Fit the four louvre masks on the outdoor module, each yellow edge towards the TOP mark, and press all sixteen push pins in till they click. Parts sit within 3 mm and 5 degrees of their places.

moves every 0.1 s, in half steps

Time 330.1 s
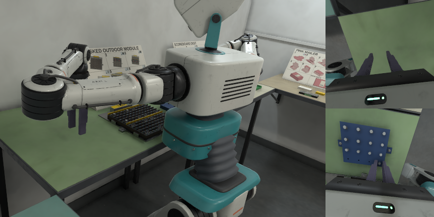C523 R548636570500600500577500436018e616546595 L446622466500600500423500564050e449563392

R498500500500500500482
hold
hold
hold
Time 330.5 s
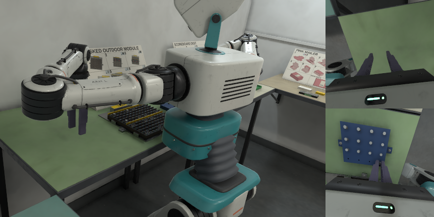C523 R548635570500600500577500436008e616546595 L446622466500600500423500564050e449563391

hold
hold
R500496498
R500480498
R496460497
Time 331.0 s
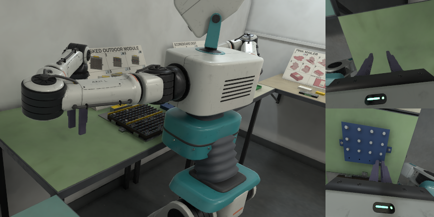C523 R548632570500600500577500436008e616545595 L446622466500600500423500564050e449563391

R474452485
R448454469
R428470457e407460498
R419488452e395468495
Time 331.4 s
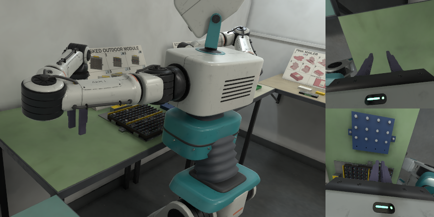C523 R536624563501600500577500436008e604538594 L446622466500600500423500564050e449563392

R417498450e394480490
R417500451
R417500451
R417502450
